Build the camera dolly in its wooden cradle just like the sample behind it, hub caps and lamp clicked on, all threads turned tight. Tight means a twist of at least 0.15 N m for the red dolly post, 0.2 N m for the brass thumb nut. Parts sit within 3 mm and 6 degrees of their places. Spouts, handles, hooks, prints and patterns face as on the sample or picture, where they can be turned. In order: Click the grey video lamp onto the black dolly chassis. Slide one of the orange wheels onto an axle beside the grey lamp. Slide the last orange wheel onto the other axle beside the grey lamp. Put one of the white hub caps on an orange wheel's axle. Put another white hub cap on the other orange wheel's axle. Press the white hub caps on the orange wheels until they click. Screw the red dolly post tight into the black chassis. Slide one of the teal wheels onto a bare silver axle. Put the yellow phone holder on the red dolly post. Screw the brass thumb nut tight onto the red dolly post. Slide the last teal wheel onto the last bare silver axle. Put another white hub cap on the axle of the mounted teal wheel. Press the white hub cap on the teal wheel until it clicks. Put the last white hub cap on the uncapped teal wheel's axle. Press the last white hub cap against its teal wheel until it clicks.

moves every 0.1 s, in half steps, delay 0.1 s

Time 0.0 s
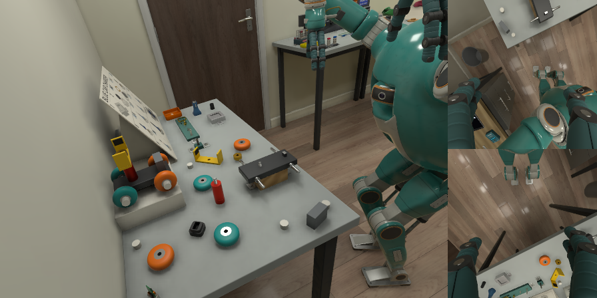C534 R563562459500600500493500400126t500425646i512574647m488574647e577518531 L580536370500600500508500600126t500575645i512426647m488426647e633515333

hold
R501492498e481522495 L503492500
R504478498e459546488 L504478501e504480498
R503466500500500503500e455548480 L503468500500500503500e504468495
R500468500e464540477 L498468499e501468493
R497486500500500497500e472542478 L497484500500500497500e492478494
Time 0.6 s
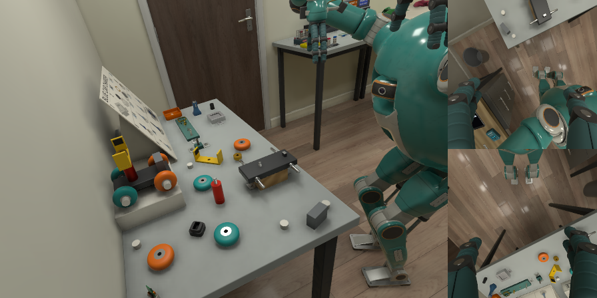C534 R564556459498600500493499400126t500425646i512574647m488574647e570525529 L580530370499600500508500600126t500575645i512426647m488426647e634511333

R496502499e479538484 L494500501e490492497
R497506500e490520490
hold
L503496500
hold
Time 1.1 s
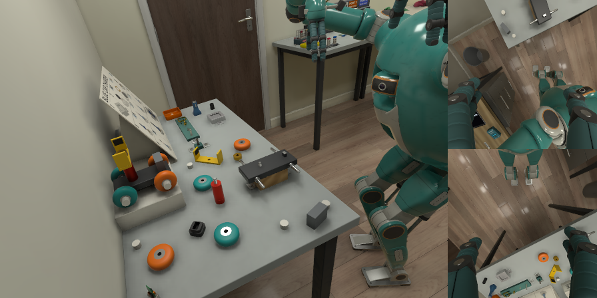C534 R563555459500600499493499400126t500425646i512574647m488574647e566532525 L579529370500600500508500600126t500575645i512426647m488426647e632508332

hold
L500502503501500498500
L499506507504498498500
L499512514508496496500
L500518520512494494500e500502497
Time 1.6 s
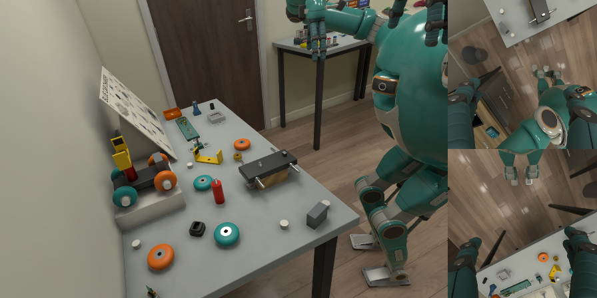C534 R563555459500600499493499400126t500425646i512574647m488574647e566532525 L580530371501600502507498600126t500575645i512426647m488426647e632508332

L500522526515492491500e501502498
L503524532519488489500e500504497
L502528540522486484500e498506496
L506530545526482482500e496506495
L506530551527478478500e498506493
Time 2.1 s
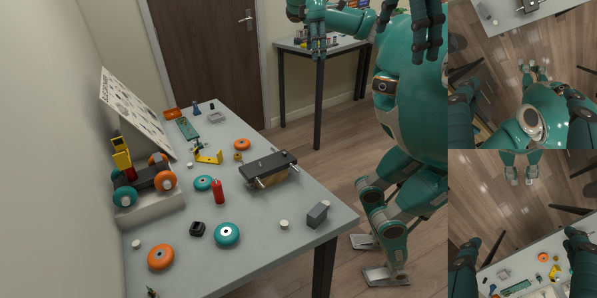C534 R563555459500600499493499400126t500425646i512574647m488574647e566532525 L580537380511597520495481598126t500575645i512426647m488426647e632509331

L507528556531474473500e495506494
L508526562534470469500e496510492
L508520565535466464500e495512491
L505514565537460458500e495510491
L501508567538454451500
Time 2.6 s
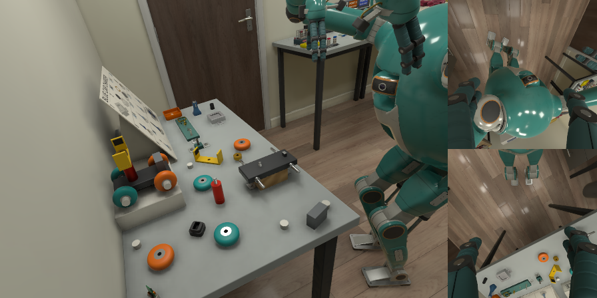C534 R563555459500600499493499400126t500425646i512574647m488574647e566532525 L583543398527580554459459582126t500575645i512426647m488426647e630511330

L494502566537450445500
L484498563536446437500
L470494555537442430500
L455492546537436423500e497514490
L437492535536434417500e498518486
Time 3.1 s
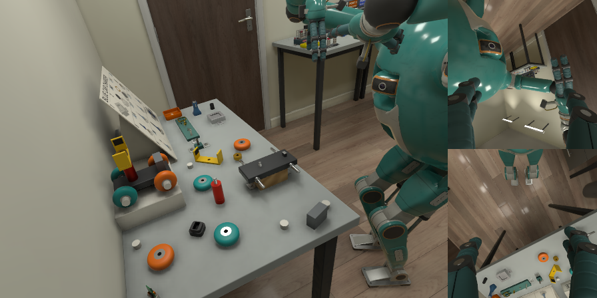C534 R563555459500600499493499400126t500425646i512574647m488574647e566532525 L578542416524537590407481533126t500575645i512426647m488426647e629514327

L420498522534432413500e498520486
L407508506532432416500e498520486
L403516491529434424500e499522484
L402522480525436431500e498522483
L405528472519440439500e495524484
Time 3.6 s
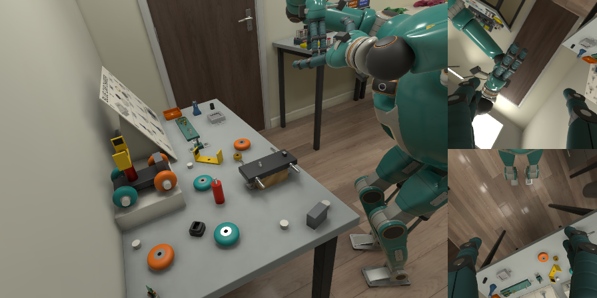C534 R563555459500600499493499400126t500425646i512574647m488574647e566532525 L553543418476505597419554478126t500575645i512426647m488426647e628520323

L411530464514444445500e494526485
L419530460511448453500e491528485
L429530461507452458500e488528486
L438530462506454459500
L448532462503458460500
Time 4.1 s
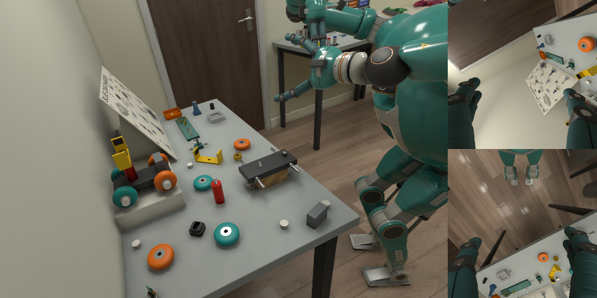C534 R563555459500600499493499400126t500425646i512574647m488574647e566532525 L530552408436515575472586459126t500575645i512426647m488426647e625527319

L460538464501462460500e481522493
L470542467499464459500e475526493
L482542471499466459500e474522495
L495546474497470458500e474518498
L507546478493474457500
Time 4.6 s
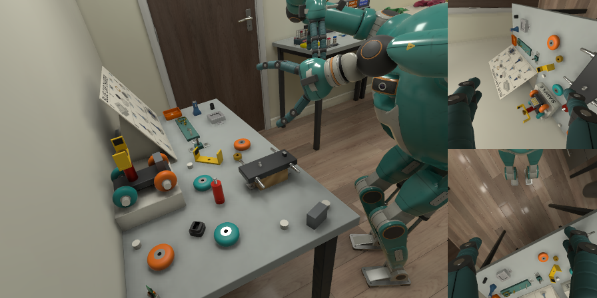C534 R563555459500600499493499400126t500425646i512574647m488574647e566532525 L521564398426543551522588458126t500575645i512426647m488426647e619533317

L517546481490476457500
L525544484489478459500
L534540486488480460500
L539534485487482462500
L544530486485486463500e474502508
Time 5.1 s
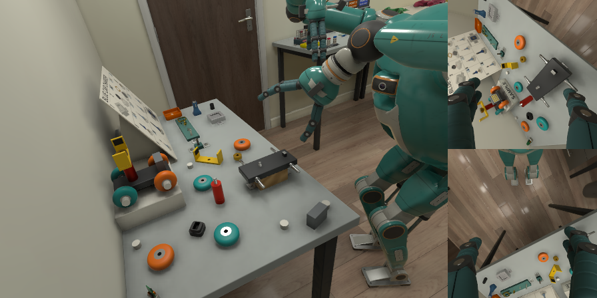C534 R563555459500600499493499400126t500425646i512574647m488574647e566532525 L528577393440574531562567460126t500575645i512426647m488426647e611537317

L547524485484488465500
L548516484483490467500
L549512482482490468500
L546506483481492473500
L543504483480494474500e477494510
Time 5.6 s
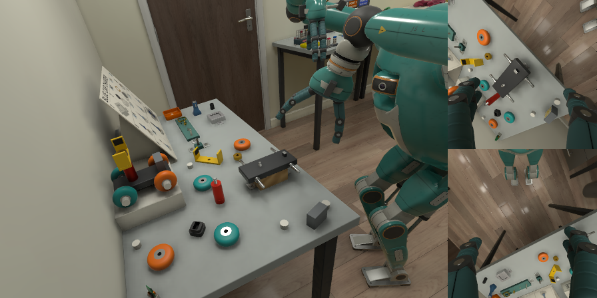C534 R563555459500600499493499400126t500425646i512574647m488574647e566532525 L542582388465593513583538460126t500575645i512426647m488426647e605538319

L542500482480496477500e481490511
L539494482482496481500
L535494484483496482500
L531492486485498483500
L527492485485498486500
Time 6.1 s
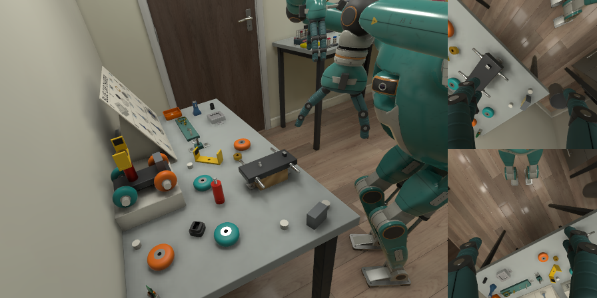C534 R563555459500600499493499400126t500425646i512574647m488574647e566532525 L553582383483598495590513459126t500575645i512426647m488426647e600536321

L523492487486498489500
L519492489489500491500
L512492491492500494500
L509496495494500495500
L505498496
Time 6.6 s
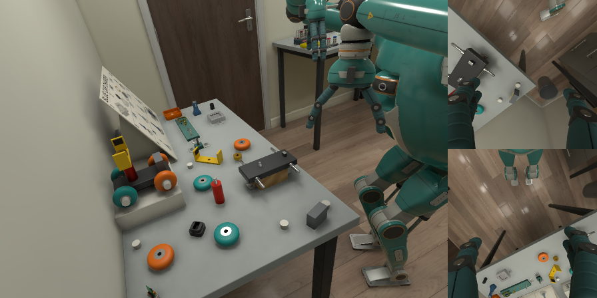C534 R563555459500600499493499400126t500425646i512574647m488574647e566532525 L559580380492599485591501459126t500575645i512426647m488426647e597536323

hold
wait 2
B502499502
B510498510
B521495522
B533493534
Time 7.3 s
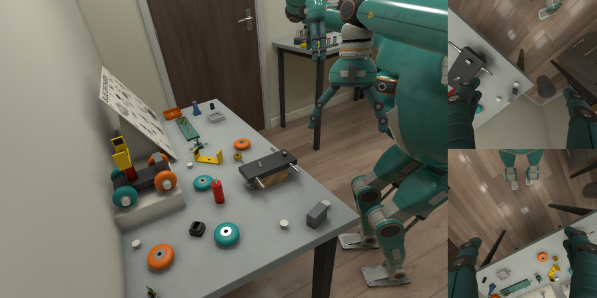C534 R562555458499600499494499400126t500425646i512574647m488574647e563532525 L559579379492598484591501460126t500575645i512426647m488426647e596536323

B544491544
B552490552
B558489558
B561489562
B561489563
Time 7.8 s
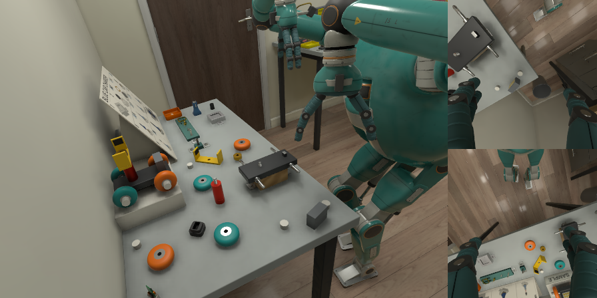C534 R537555448500600499512499401126t500425646i512574647m488574647e527532513 L548579369495598483597501476126t500575645i512426647m488426647e595536320

B560489562
B557489558
B551490551
B542492543
B532494533
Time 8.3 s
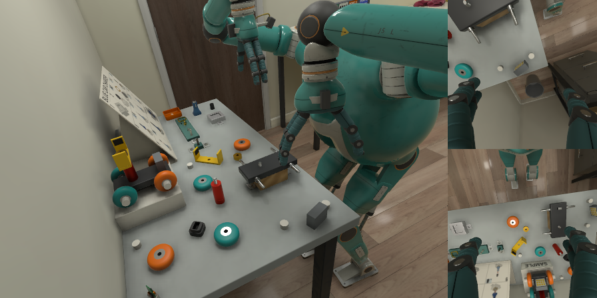C534 R507555428500600499534499406126t500425646i512574647m488574647e483532489 L536580353499598482600500499126t500575645i512426647m488426647e593536317

B521496522
B509498510
hold
hold
hold
